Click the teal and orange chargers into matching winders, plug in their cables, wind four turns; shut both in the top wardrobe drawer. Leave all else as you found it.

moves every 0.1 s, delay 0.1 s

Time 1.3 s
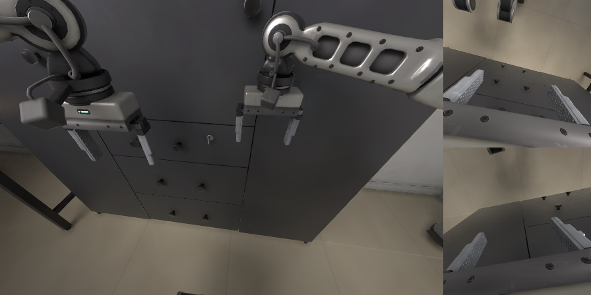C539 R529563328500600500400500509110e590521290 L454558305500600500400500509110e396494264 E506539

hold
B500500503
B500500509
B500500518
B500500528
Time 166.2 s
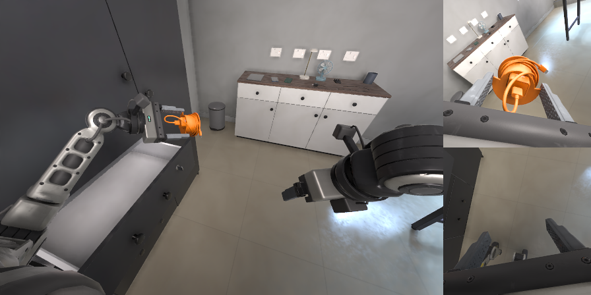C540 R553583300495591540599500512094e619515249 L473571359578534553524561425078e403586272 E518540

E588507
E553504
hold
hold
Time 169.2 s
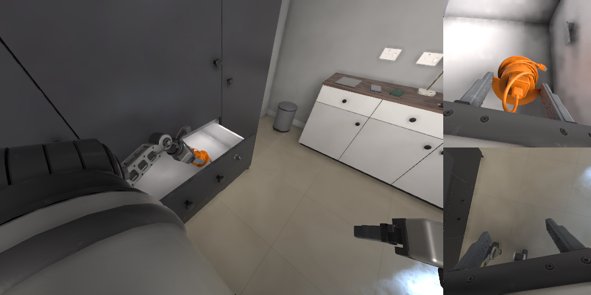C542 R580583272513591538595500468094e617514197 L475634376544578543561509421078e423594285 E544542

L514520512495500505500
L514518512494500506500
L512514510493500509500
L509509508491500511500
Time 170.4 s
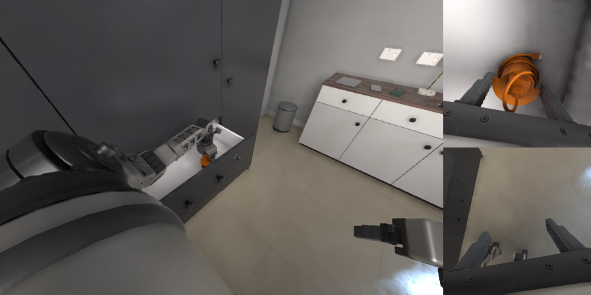C542 R580583272513591538595500468094e617514197 L486650386503600507558504419078e453587320 E544542

L501501501497500504500
hold
hold
hold
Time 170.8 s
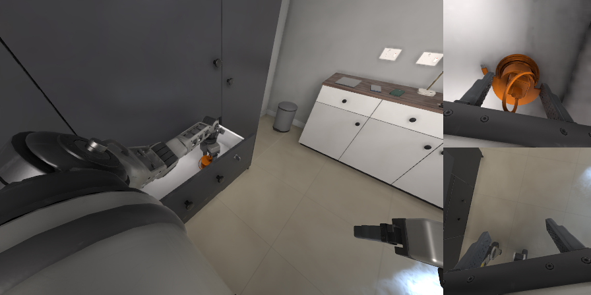C542 R580583272513591538595500468094e617514197 L487651386494600499558503419078e459584323 E544542

hold
hold
hold
L499500499500492500500e493495503
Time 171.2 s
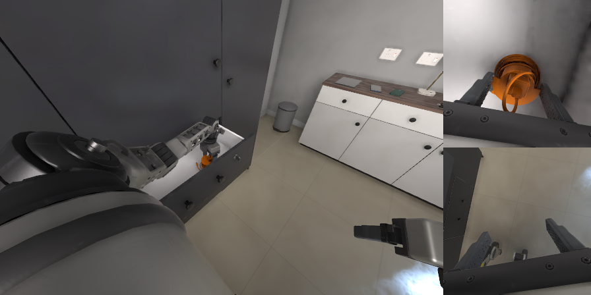C542 R580583272513591538595500468094e617514197 L487651386494600499558503419078e459584323 E544542

L498500498500484500500
L497500497500481500500
L498500497500481500500
L498500497500482500500
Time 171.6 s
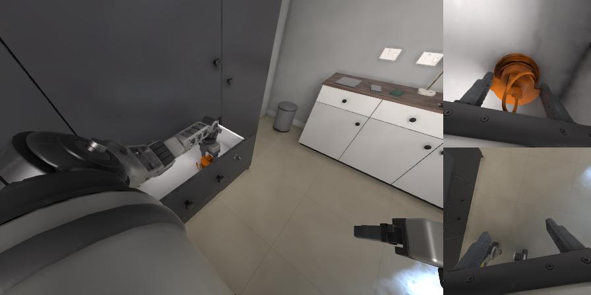C542 R580582272513591538595500468094e617514197 L486651386494600498572503431078e457583323 E544542

L498500497500482500500
L498500497500481500500
L499499497500481500500
L500499496500481500500e496500499
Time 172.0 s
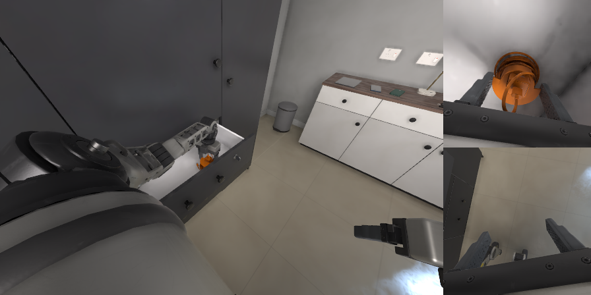C542 R580582272513591538595500468094e617514197 L485651384495600497589503454078e456584323 E544542

L501500495500481500500e495499500
L502500496500481500500
L503499497500482500500
L503499497500482500500
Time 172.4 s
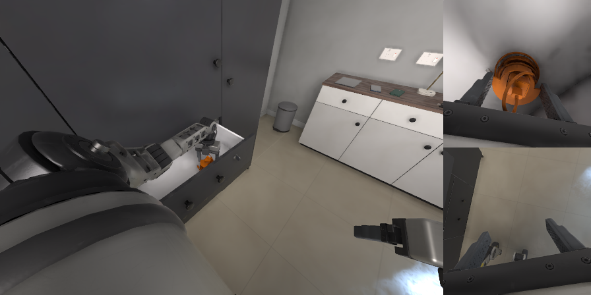C542 R580583272513591538595500468094e617514197 L486651383496600495598503481078e455584322 E544542

L503500497500481500500
L502500497500481500500
L502500498500481500500
L501500499500481500500e499499501
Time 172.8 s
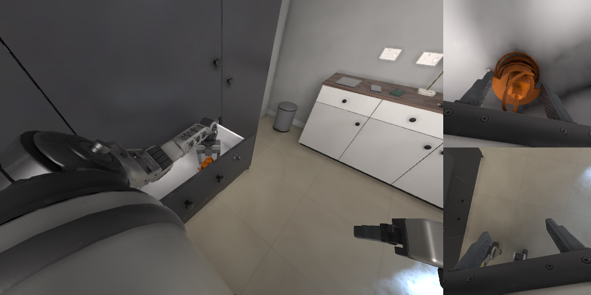C542 R580583272513591538595500468094e617514197 L487651381497600494600503509078e455586321 E544542

L501500500500482500500
L500499500500482500500
L500499500500481500500
L500500500500481500500
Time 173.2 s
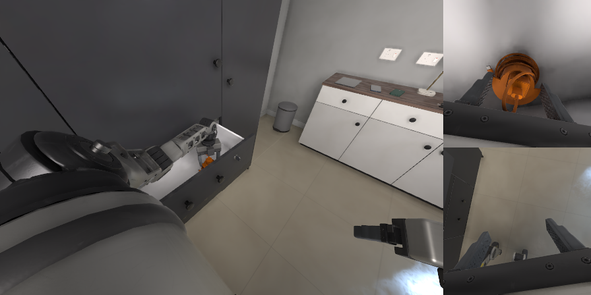C542 R580583272513591538595500468094e617514197 L487651381499600494593503537078e455586321 E544542

L500500500500483500500
L500500500500489500500
hold
hold
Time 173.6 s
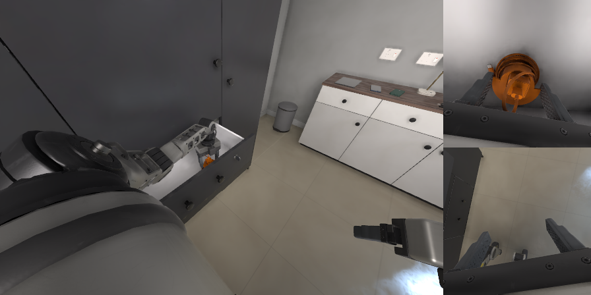C542 R580583272513591538595500468094e617514197 L487651381501600494582503558078e455587320 E544542

hold
L501499500500493500500
L501499500500485500500
L500499500500481500500e497499501
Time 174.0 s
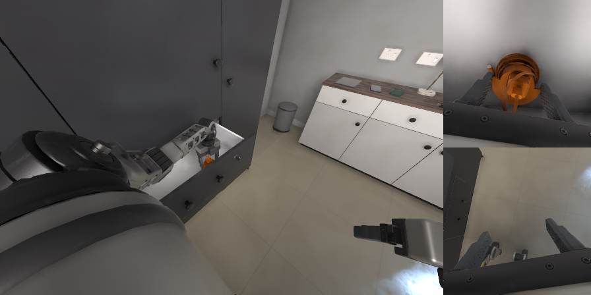C542 R580583272513591538595500468094e617514197 L487651381501600494581503559078e456587320 E544542

L500500500500481500500
L500500501500481500500
L501500500500481500500
L500499500500481500500
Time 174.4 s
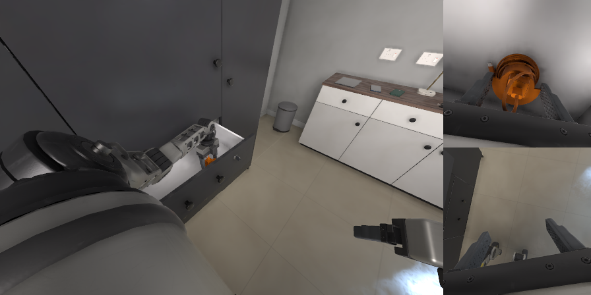C542 R580583272513591538595500468094e617514197 L488651381503600494558503581078e455587320 E544542

L499499501500482500500
L499500502500482500500e497499502
L498500502500481500500
L497499503500481500500
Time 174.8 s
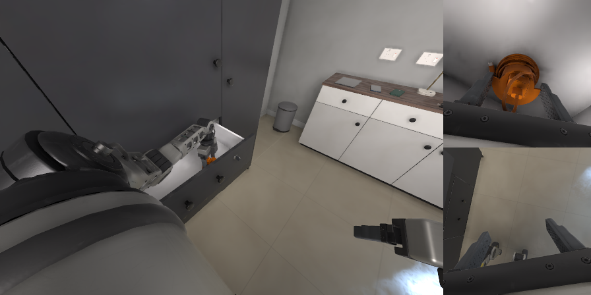C542 R580583272513591538595500468094e617514197 L487651382504600495533503594078e455587319 E544542

L497499503500481500500
L498500503500481500500
L498500502500482500500
L498500502500482500500
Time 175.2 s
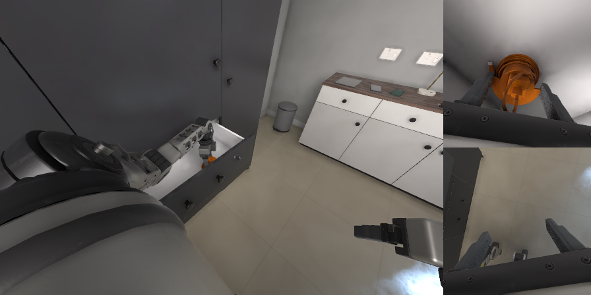C542 R580582272513591538595500468094e617514197 L486651383505600496508503600078e454587319 E544542

L499499502500481500500e496497502
L500499501500481500500
L499499501500481500500
L499500501500481500500
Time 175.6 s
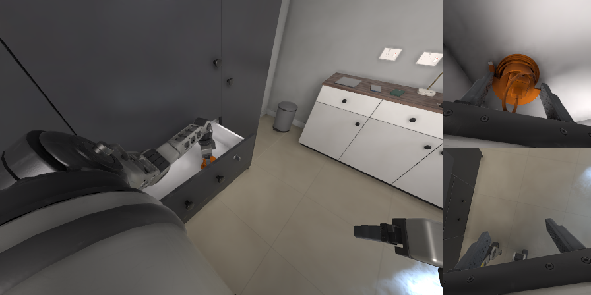C542 R580583272513591538595500468094e617514197 L486651384506600498477503597078e453587319 E544542

L499500501500482500500
L499500501500482500500
L499500501500483500500
L500499501500489500500
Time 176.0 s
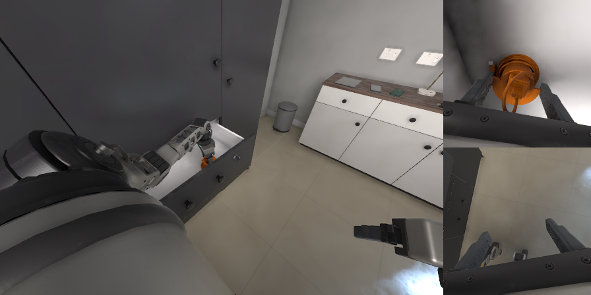C542 R580583272513591538595500468094e617514197 L485651384506600500450503587078e454588318 E544542

hold
hold
L500500500
hold
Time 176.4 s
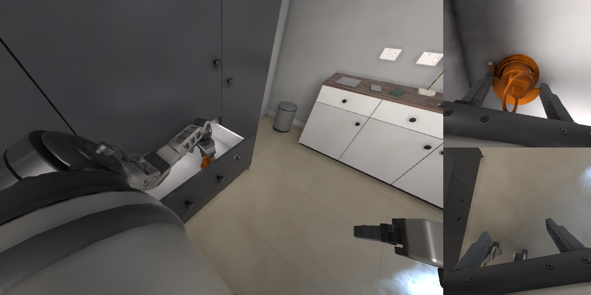C542 R580583272513591538595500468094e617514197 L485651384506600500442503582078e454589318 E544542

L499500499
L498499498 B502500500
L497499497 B504500500
L496500496 B506500500
L495500495 B507500500
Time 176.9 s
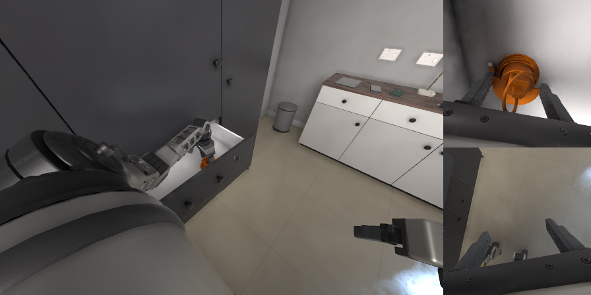C542 R580583272513591538595500468094e617514197 L485651384506600501442503582078e453589317 E544542

L494500494 B508500500
L493500493 B509500500
L493500492 B511500500
L492499492 B512500500
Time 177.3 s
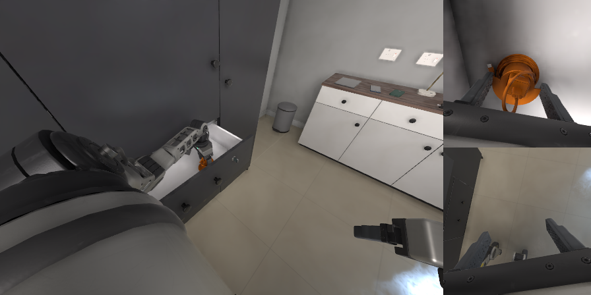C542 R580583272513591538595500468094e617514197 L482651381506600500442503582078e450590315 E544542

L491499491 B513500500
L490500490 B514500500
L490500489 B515500500
L489500489 B515500500
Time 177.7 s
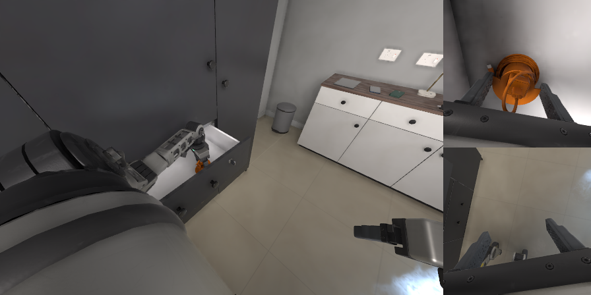C542 R580583272513591538595500468094e618514197 L479651378506600501442503582078e445591312 E544542

L489500489 B516500500
L489500489 B516500500
L489500488 B517500500
L488500488 B517500500
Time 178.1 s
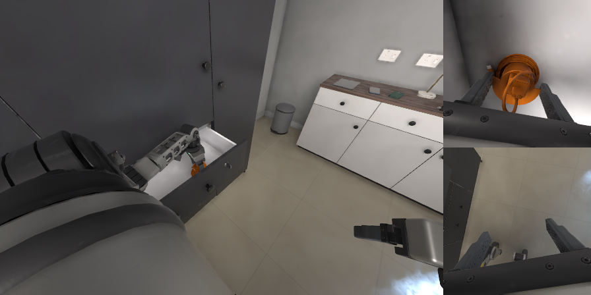C542 R580583272513591538595500468094e617514197 L473651372506600501442503582078e439592307 E544542

L488499489 B517500500
L489499489 B516500500
L489500488 B515500500
L489500489 B515500500
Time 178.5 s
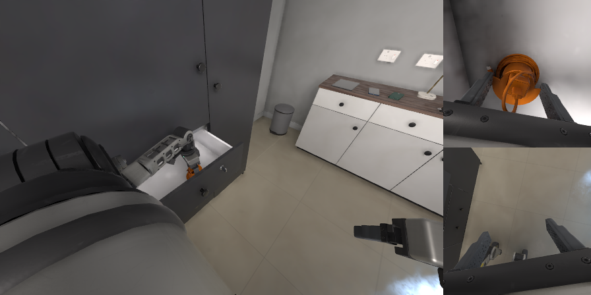C542 R580583272513591538595500468094e618514197 L469651368506600501442503582078e434592303 E544542

L490500490 B515500500
L491500490 B514500500
L491500490 B513500500
L492499491 B512500500
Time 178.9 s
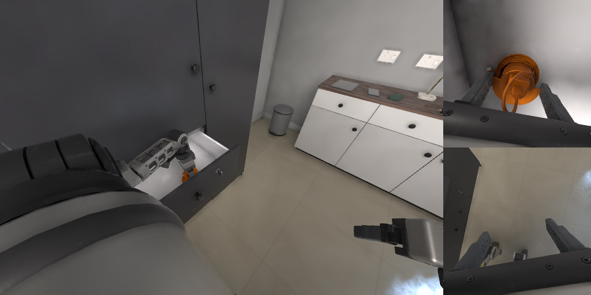C542 R580583272513591538595500468094e618514197 L464651363506600500442503582078e429592298 E544542

L493500493 B511500500
L494500494 B509500500
L494499494 B508500500
L495499495e499502494 B507500500
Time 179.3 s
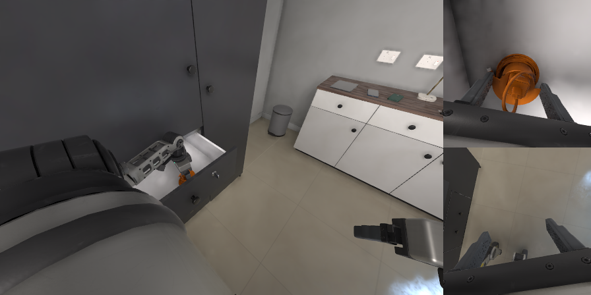C542 R580583272513591538595500468094e617514196 L461651359506600500442503582078e425592294 E544542

L497500496 B505500500
L498500497 B503500500
B502500500
L499500500
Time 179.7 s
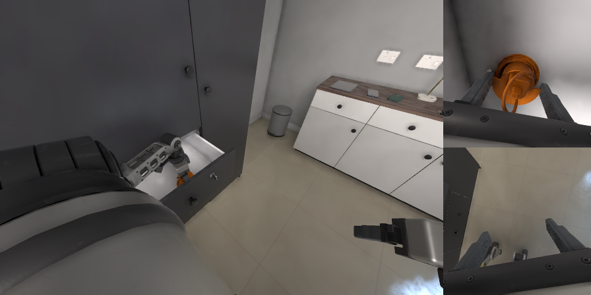C542 R580583272513591538595500468094e617514197 L459651357506600500442503582078e425592292 E544542

hold
hold
L500499500500500500520
L500498500500501500500
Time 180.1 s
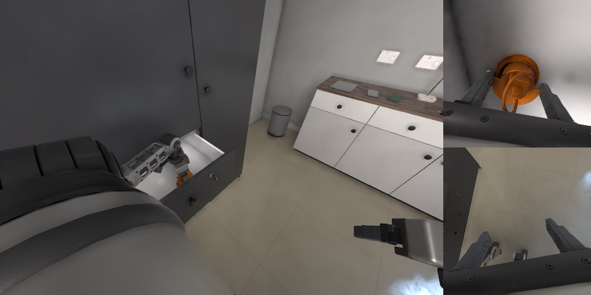C542 R580583272513591538595500468094e617514197 L459651357506600500442503582078e425592292 E544542

L501497499500504500500
L501496498500507500500
L502494497500513500500
L503492497500519500500
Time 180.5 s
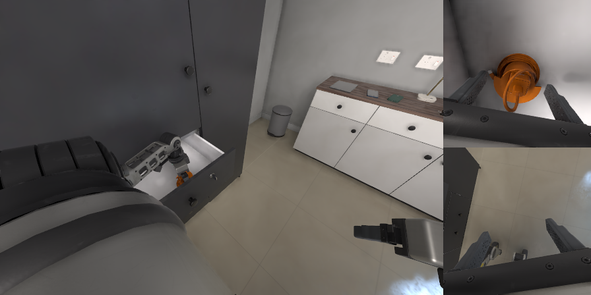C542 R580583272513591538595500468094e617514197 L459650357506600500447503585098e424592292 E544542

L503492497500524500500
L502492497500528501500
L501495498501530501500
L500498499501530501500
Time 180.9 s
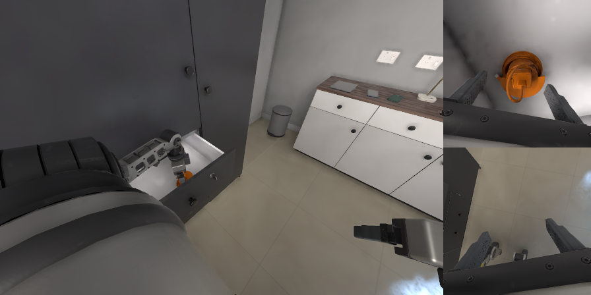C542 R580583272513591538595500468094e617514197 L460646356505600498479503598098e420587295 E544542

L500499499501530501500
L500499499502530501500
L500500499502530501500
L500499499501529501500
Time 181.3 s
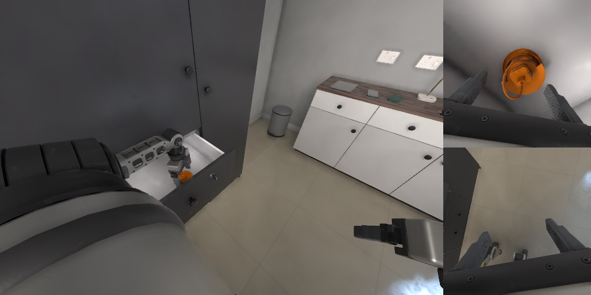C542 R580583272513591538595500468094e617514197 L461646355503600498525501597098e417582298 E544542

L500499499501529501500
L500499500501530501500
L499500500501530501500
L499500501501530501482
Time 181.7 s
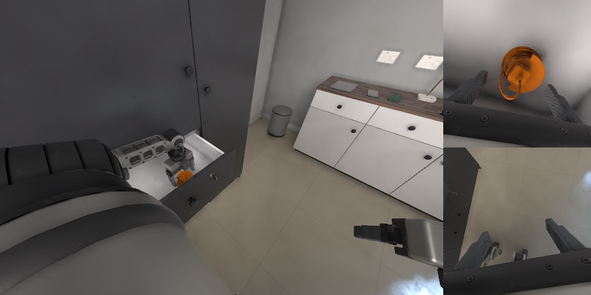C542 R580583272513591538595500468094e617514197 L461645355501600499564500577098e414577301 E544542

L499500501500530500500
L499500501500530500500
L499501501500530500500e497492504
L499501501500530500500
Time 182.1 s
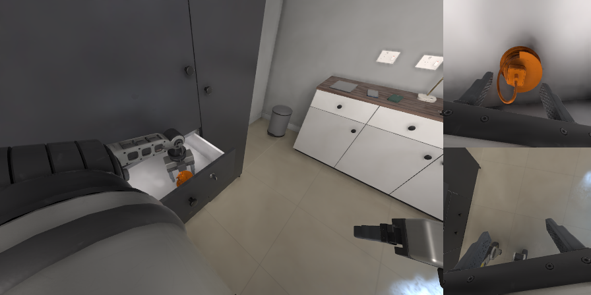C542 R580583272513591538595500468094e617514197 L460645355500600500591500541080e412572304 E544542

L498501501500530500500
L498500501500530500500
L499501501500530500500
L499501502500529500482
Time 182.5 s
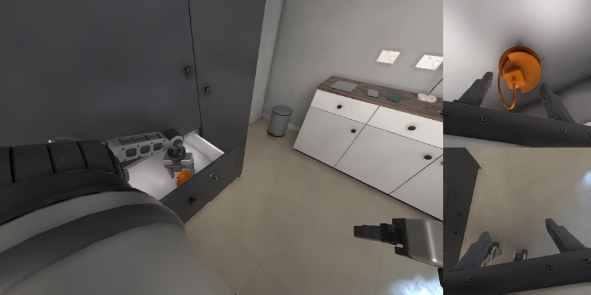C542 R580583272513591538595500468094e617514197 L459646355500600500600500496080e412568307 E544542

L499501502500529500500
L499501501500530500500
L499502501500530500500
L498502502500529500500
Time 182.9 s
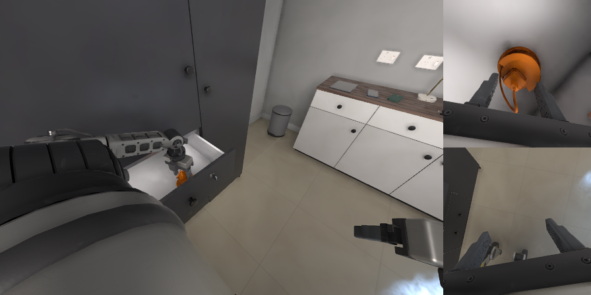C542 R580583272513591538595500468094e617514197 L459646356500600500591500459062e411564309 E544542

L499501502500526500500e500497502
L499501501500522500500
L499502500500516500500
L499501500500511500500
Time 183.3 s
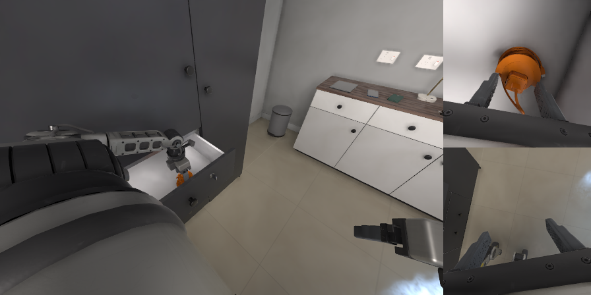C542 R580583272513591538595500468094e617514197 L458647357500600500564500423062e411562311 E544542

hold
hold
hold
L500500501500502500460
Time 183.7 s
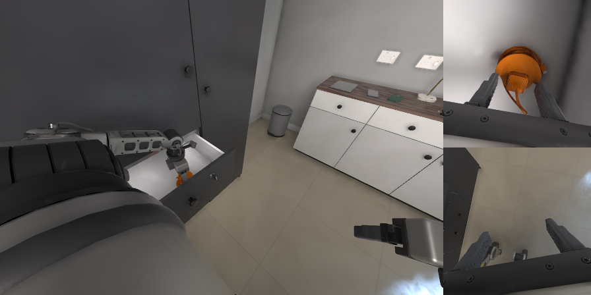C542 R580582272513591538595500468094e617514197 L458647357500600500556501417062e411561311 E544542

L500500501500503500460
L500500500500502500460
L500500500500500500490
L500500500500500500490
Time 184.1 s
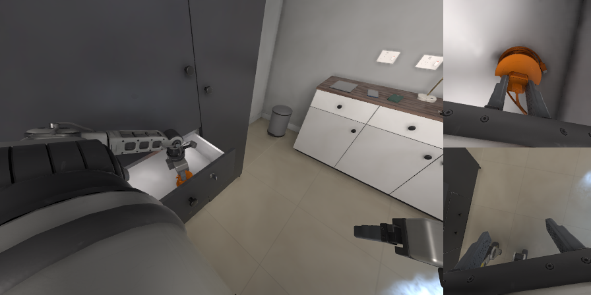C542 R580582272513591538595500468094e617514197 L458647357500600500554501416030e411561311 E544542

L500500500499500500490
hold
hold
hold
hold
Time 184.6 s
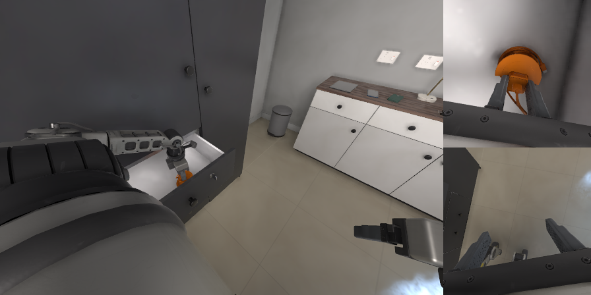C542 R580582272513591538595500468094e617514197 L458647357500600500554500416030e412561311 E544542

L505500504500496500500
L510500509500492500500
L515500514500489499500
L518500517500487500500
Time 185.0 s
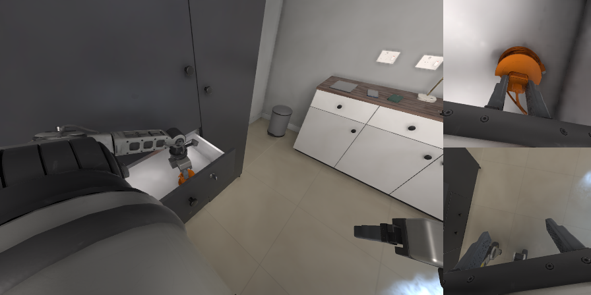C542 R580582272513591538595500468094e617514197 L461647360500600500560500420030e413564312 E544542

L520500518500486500500
L521500518500485500500
L520500518501485500500
L519500517501485500500
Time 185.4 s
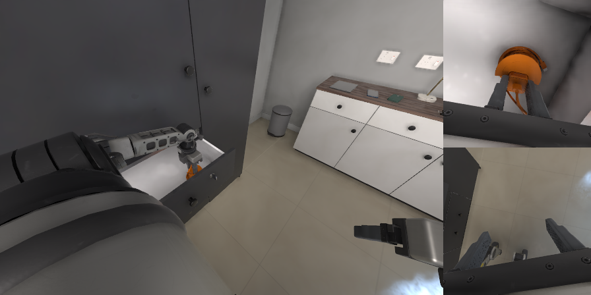C542 R580582272513591538595500468094e617514197 L470647367500600500576500435030e422572315 E544542

L516500514500484500500
L513500511500483500500
L510500508500483499500
L508500506500483500500
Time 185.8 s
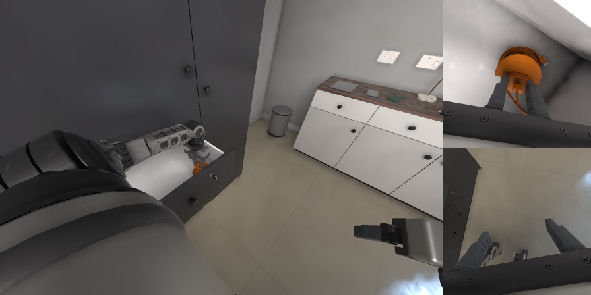C542 R580582272513591538595500468094e617514197 L476647373500600500590500456030e431577318 E544542

L507500505500483500500
L507500505500484500500
L507500505500484500500
L507500505500484500500
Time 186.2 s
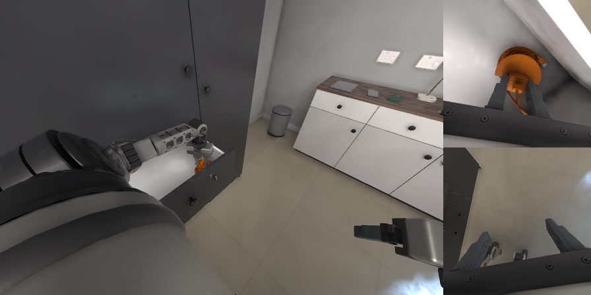C542 R580582272513591538595500468094e617514197 L479647375500600500598500480030e435580319 E544542

L505500504500487500500
L504500503500492499500
L502500502501496499500
hold
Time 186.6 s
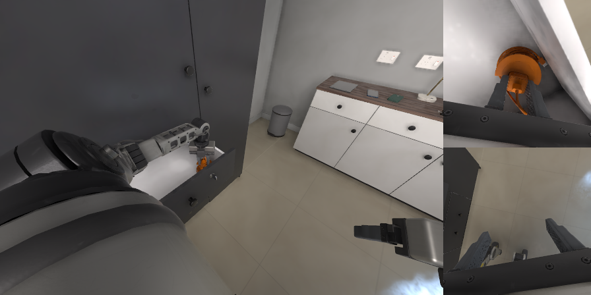C542 R580582272513591538595500468094e617514197 L481647377500600500600500496030e439581320 E544542

L500500500500500500500
hold
hold
L499500501500504500500e502502499
L498500502500508500500
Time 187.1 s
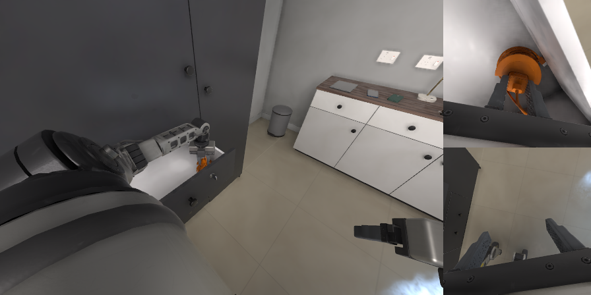C542 R580583272513591538595500468094e617514197 L481647377500600500600500496030e439581320 E544542

L497500504500513500500
L496500505500517500500
L495500505500518500500
L495500504500518500500
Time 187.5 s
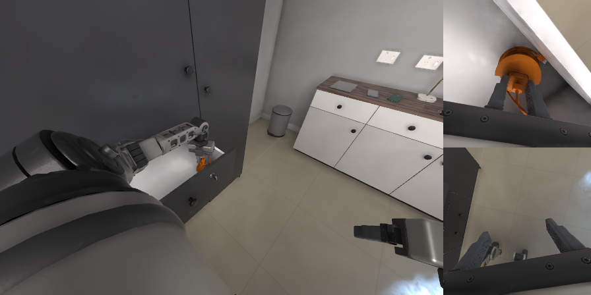C542 R580583272513591538595500468094e617514197 L480647379500600500597500475030e439580320 E544542

L496500504500517500500
L497500504500514500500
L500500505500508500500
L503500505500501500500
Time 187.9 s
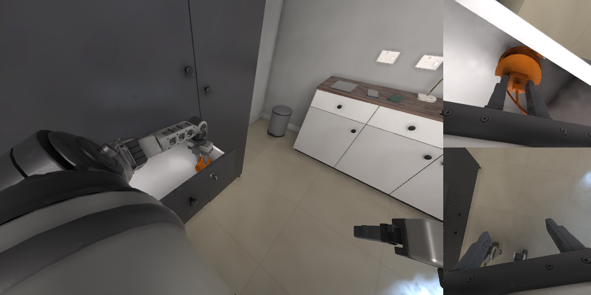C542 R580583272513591538595500468094e617514197 L478647380500600500589500454030e439579321 E544542

L504500504500496500500
L504500503500492500500
L503500501500488499500
L503500500501484499500
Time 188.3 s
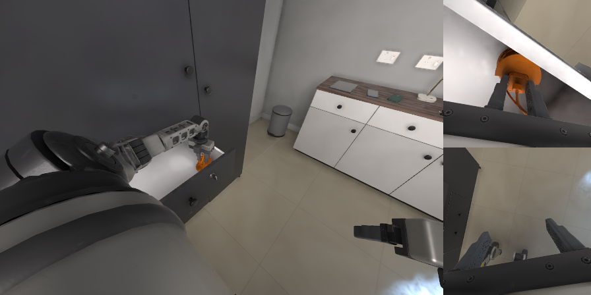C542 R580583272513591539595500468094e617514197 L479647382499600499592501461030e441579323 E544542

L504500501501482499500
L505500501501481499500
L505500500501481499500
L504500500501482499500
